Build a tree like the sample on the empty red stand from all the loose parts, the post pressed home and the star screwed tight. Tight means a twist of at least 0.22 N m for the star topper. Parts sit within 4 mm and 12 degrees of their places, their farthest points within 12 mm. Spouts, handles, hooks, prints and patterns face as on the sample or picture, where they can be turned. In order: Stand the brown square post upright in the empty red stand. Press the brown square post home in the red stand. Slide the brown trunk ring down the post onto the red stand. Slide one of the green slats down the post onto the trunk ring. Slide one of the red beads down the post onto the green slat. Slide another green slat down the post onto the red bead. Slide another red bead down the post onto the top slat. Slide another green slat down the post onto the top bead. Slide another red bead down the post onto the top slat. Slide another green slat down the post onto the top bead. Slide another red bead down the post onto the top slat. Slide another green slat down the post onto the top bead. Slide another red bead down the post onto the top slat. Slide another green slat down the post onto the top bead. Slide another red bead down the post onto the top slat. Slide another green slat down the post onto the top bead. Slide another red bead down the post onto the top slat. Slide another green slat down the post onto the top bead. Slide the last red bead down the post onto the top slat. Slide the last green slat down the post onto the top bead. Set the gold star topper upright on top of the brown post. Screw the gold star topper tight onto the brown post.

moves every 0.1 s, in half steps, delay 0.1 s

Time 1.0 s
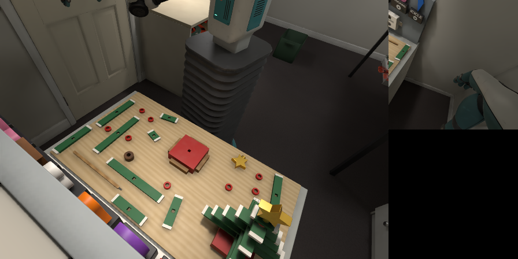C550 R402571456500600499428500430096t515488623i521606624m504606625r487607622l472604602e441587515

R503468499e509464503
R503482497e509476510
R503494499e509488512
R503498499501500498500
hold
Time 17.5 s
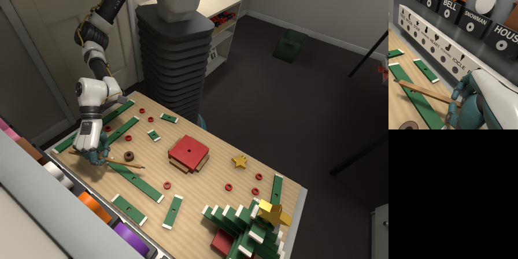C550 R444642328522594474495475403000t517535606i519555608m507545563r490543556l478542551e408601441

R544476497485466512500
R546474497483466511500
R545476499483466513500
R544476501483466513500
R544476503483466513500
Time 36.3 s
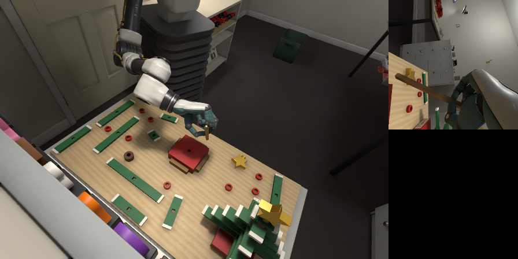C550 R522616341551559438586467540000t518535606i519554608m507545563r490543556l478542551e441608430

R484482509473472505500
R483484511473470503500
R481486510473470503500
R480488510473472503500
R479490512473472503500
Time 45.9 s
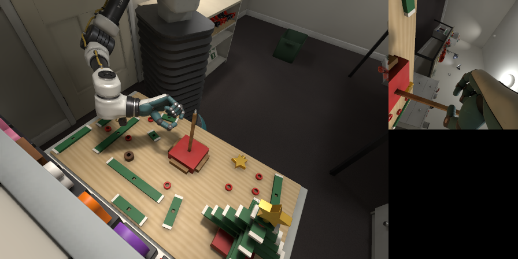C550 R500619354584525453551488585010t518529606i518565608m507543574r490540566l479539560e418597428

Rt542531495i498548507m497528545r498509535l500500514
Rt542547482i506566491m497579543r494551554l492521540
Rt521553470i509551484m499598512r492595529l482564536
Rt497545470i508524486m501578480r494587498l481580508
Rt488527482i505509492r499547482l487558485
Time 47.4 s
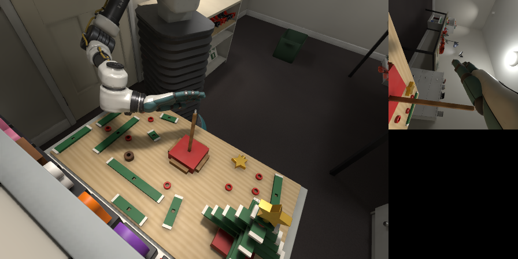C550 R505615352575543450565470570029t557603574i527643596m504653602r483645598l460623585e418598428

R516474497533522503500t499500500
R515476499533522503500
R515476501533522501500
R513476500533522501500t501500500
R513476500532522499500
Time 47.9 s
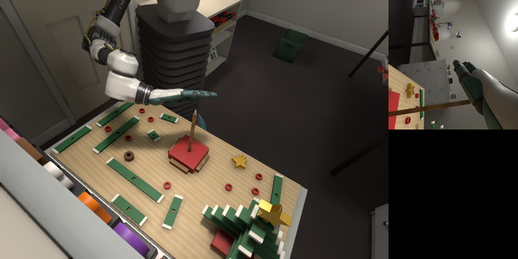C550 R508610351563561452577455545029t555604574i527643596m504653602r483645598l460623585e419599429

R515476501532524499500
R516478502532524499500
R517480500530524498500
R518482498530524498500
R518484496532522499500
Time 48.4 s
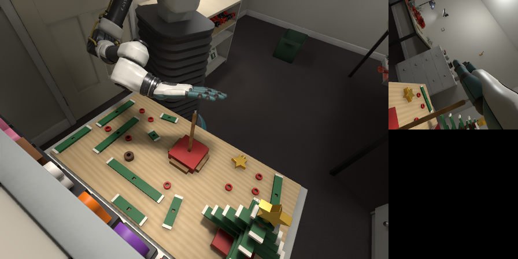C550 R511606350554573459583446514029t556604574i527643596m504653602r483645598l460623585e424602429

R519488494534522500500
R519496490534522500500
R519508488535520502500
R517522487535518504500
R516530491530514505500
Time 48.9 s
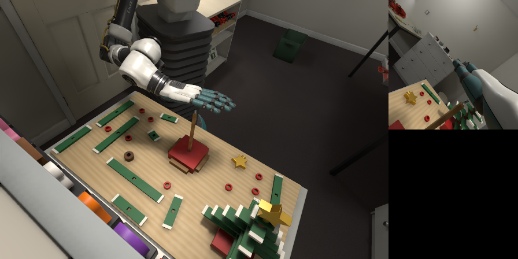C550 R515607348547584474583448482029t556604574i527643596m504653602r483645598l460623585e436606428

R514530497522510504500
R510520502512506502500
hold
R501500504502500501500
hold
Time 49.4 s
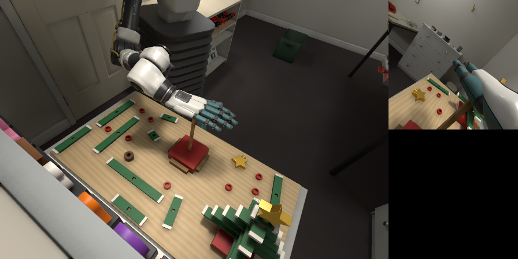C550 R518613347544588483583453470029t555604574i527643596m504653602r483645598l460623585e442607428

R501496503500500500500
hold
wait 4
R501498503
R501502503
R501506503
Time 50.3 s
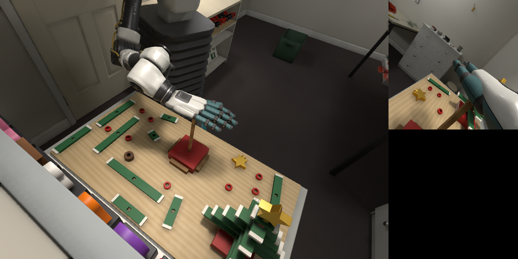C550 R518613347544588484583453470029t555604574i527643596m504653602r483645598l460623585e442607428

R501510504
R501510504
R499508502
R499508502
R501510503
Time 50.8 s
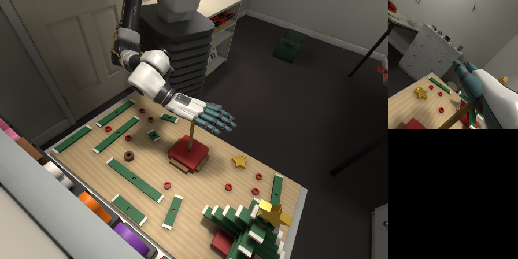C550 R518616347544588484583453470029t555604574i527643596m504653602r483645598l460623585e442608429

R501514503
R501518503
R499522502
R499526502
R499530502
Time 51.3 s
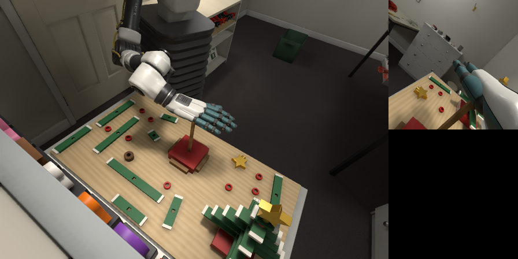C550 R518616347544588483583453470029t555604574i527643596m504653602r483645598l460623585e442608429

R499534502
R499538502
R499544502
R499548502
R499552502
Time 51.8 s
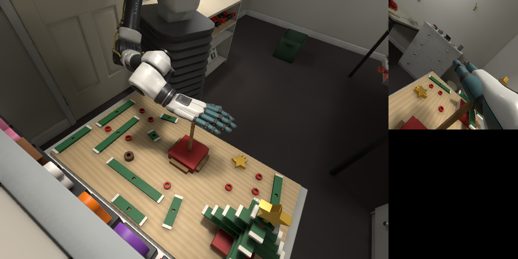C550 R518617347543589482584454471029t555604574i527643596m504653602r483645598l460623585e443608429

R503500497500500500500
hold
hold
hold
hold
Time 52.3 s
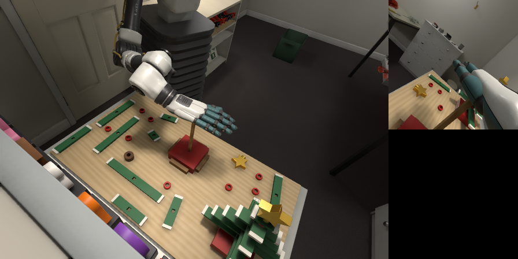C550 R518616346542589482584455470029t556604574i527643596m504653602r483645598l460623585e443608428

hold
R502488505
R501470503
R501438503
R501410503
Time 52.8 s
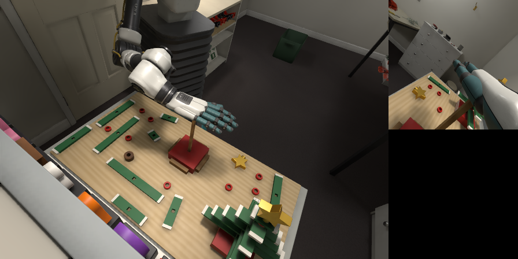C550 R518611346543589482584454470029t556604574i527643596m504653602r483645598l460623585e443607427

R501392504
R501390503
R501406503
R501432503
R501462504
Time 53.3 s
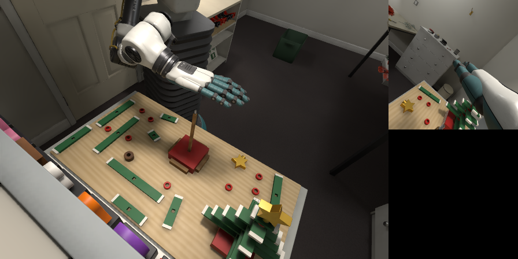C550 R518588346543589482584454470029t556604574i527643596m504653602r483645598l460623585e445599419

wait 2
R501496503
hold
Rt503498501i499499502m500499501
Rt519481512i496491511m500478516r500493507l500498502
Rt521452530i492478520m499432522r502450523l501482513
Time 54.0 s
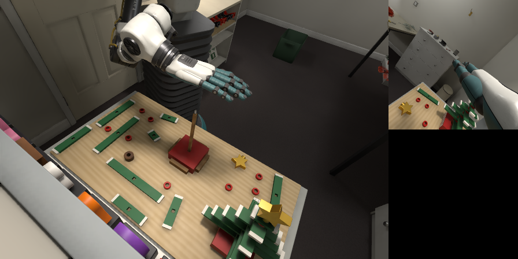C550 R518586346543589482584454471029t562600577i525641600m504647608r483643600l460622586e445599419

Rt499425544i490471521m501402489r506408503l510440515
Rt456412538i493472516m502422458r507411462l517422484
Rt442430519m503463453r504451451l514443462
Rt460459502l511480463
Rm501499492
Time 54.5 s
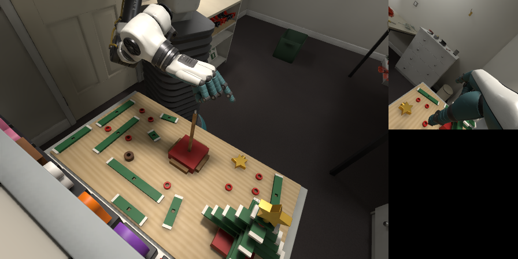C550 R518586346543589482584454471066t523494625i515606624m506544577r490540572l478539566e445599419

Rt492494498m500500498r500500494l502500494
Rl501500498
Rr500501497
Rr500500499
Rt499502501i500498501
R490506498504502501500t500516501i500483500
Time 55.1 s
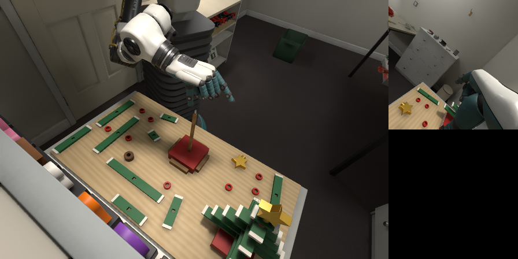C550 R518586346543589482584454471072t515488623i515605624m506544575r490540567l479539560e445599419

R474518495508504503500t500516500
R452536487513506505500t500512500i500488496
R432552482517508506500i500488483
R420564480521512507500i500489484
R416564480521512507500t500499497i500497492
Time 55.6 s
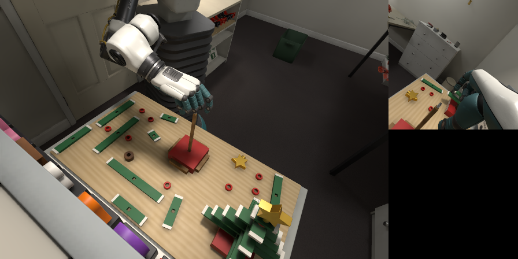C550 R505598342538592491583462460041t515504625i515578610m506544575r490540567l479539560e433597419

R415564482523512508500t501506493i501499497
R416564485521512507500t501511485
R416564487521514507500t500510484
R412564490521514507500t500505495i500498500r500500499l500500499
R412562492521514507500t499502503i500495499m500500498r500500498l500500498
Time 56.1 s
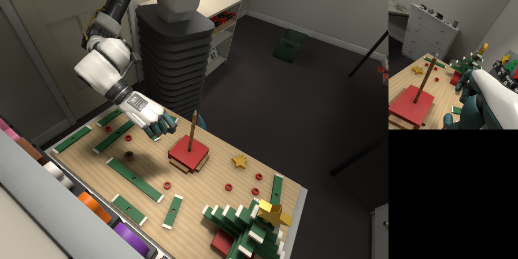C550 R483615338532595505580476445029t516516609i516576607m506544575r490540567l479539560e421592421

R411564493521514507500t500500499i500501500m500500499r500500499l501500500
R411564498519514507500t500503496i500498499m500500499l501500500
R413564500519516507500t501501495i500502501m500500501r500500501l500500501
R414568503519516507500t499500501i500498500r500501500l500500499
R421570508519516505500t500499499i500502501l500500501
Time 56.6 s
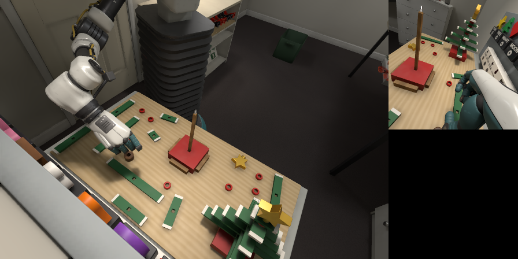C550 R460633337528594518573491432026t516518608i516575607m506544574r490540566l479539559e414589423

R439564510518514504500
R462552512514512503500i500502500l500500501
R482532508508508503500
R494512506r500499500
hold
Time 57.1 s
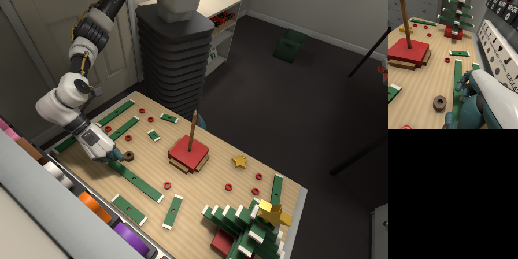C550 R450644339528593525566500425028t516517607i516576608m506544574r490541566l478539560e415590423

hold
R503498503
R514510509
R524526515
R531542520
R528546516
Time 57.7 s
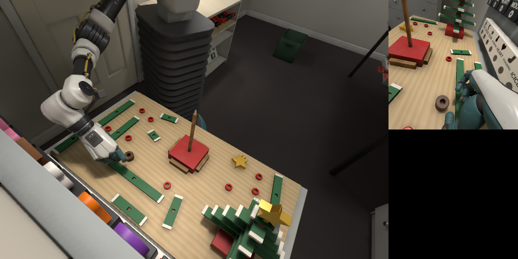C550 R453649340528593525566500425028t516517607i516576608m506544574r490540566l478539560e417594425

R517542511
R507530505
R501514503
hold
hold
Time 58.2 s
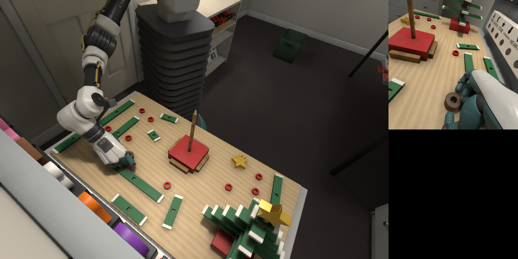C550 R456657342528593525566500425028t516517607i516576608m506544574r490540566l478539560e421596425

hold
Rt500506499i500495500
hold
Ri501495500
Rt501502500i501495500
Ri501495500
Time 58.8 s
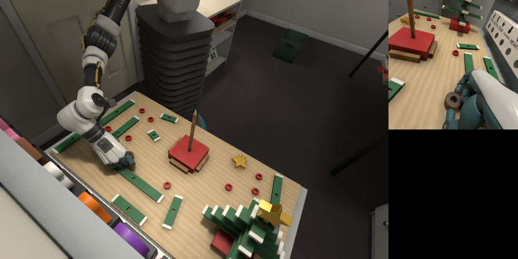C550 R456657342528593525566500425019t516523606i517571608m506544574r490540566l478539560e421596425

Rt500497500i500495500
Rt500499500i500499500
Rt500504499i500498499m500500498r500501498l501500498
Rt501508498i501496497m500500497r500500497
Rt500508498i501494497m500500497r500500497l501500497
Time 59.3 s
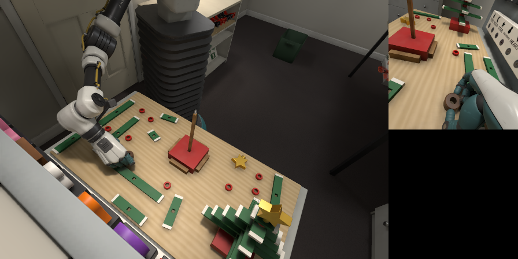C550 R456657342528593525566500425017t517523606i517567608m506544573r490540565l479539559e420596425

Rt500508498i501492497m500500497r500500497
R501494503m500500497r500500497l501500497
R501486503t501507498m500500497r500500497
R501472503m500500497r500500497l500500498
R508452501500504500500m500500497r500501497l500500498
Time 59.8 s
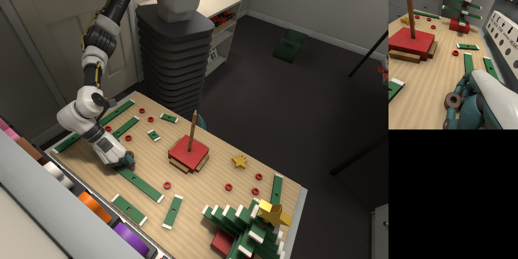C550 R456656342528593525566500425016t516525606i517568607m506544568r490540560l479539555e419596425

R522432497501510503500
R538418495504516506500m500500497r500501498l500501498
R554410492504522506500
R566410494502526505500
R573412499501526504500m500501499r500501499l500501499
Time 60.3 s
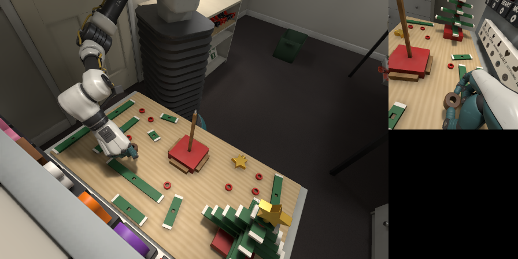C550 R465638340528593523556504417016t517525607i517567607m506544564r490541557l478540552e417595426

R573414505501528503500
R571416509499530502500
R572416513499532502500r499502499l500501499
R572414518497534501500
R570416523496534499500
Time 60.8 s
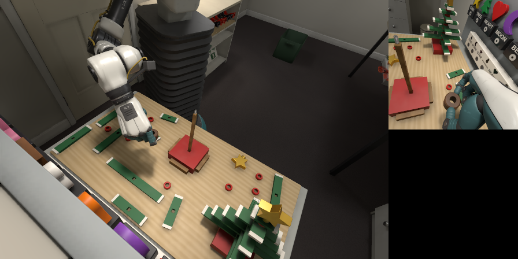C550 R483617341530594516533505406016t517525607i517567607m506545563r490543556l478542551e430601425

R569416527496536499500
R568420531497536497500
R568422531495534496500
R559432530495528496500
R545450523497520497500
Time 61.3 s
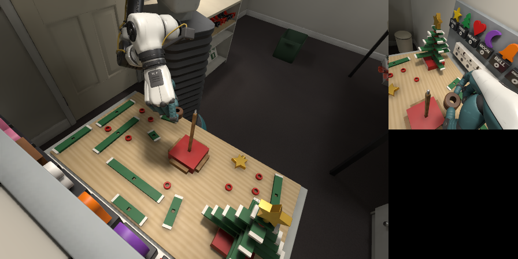C550 R500597347536593502502501400016t517525607i517567607m506545563r490543555l478542551e458606425

R528470516499514497500
R512486509
hold
hold
hold
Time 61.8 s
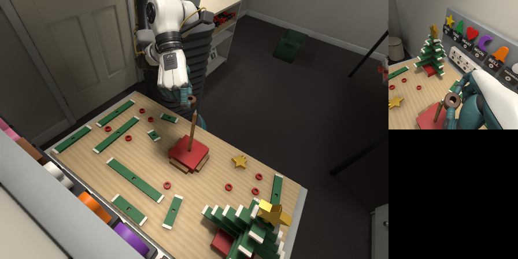C550 R505592350537593498494500400016t517525607i517567607m506545563r490543555l478542551e465606426

R515498499
R525502494
R527510495
R520516497
R513518500
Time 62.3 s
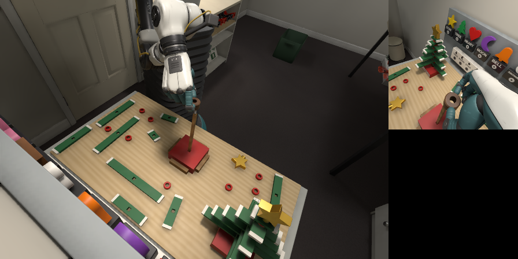C550 R509594348537593498494500400016t517525607i517567607m506545563r490543555l478542551e470606427

R504520501
R499522502
R499524502
R501532503
R501544503
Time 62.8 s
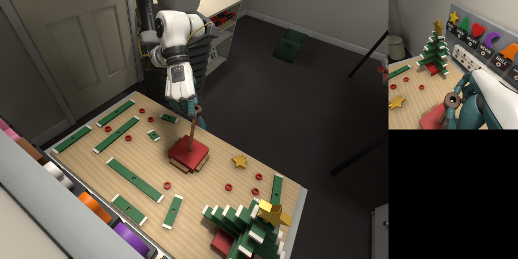C550 R510600348537593498494500400016t517525607i517567607m506545563r490543555l478542551e469608430

R501568504
R501584504
R501596504
R501596503
R501596503
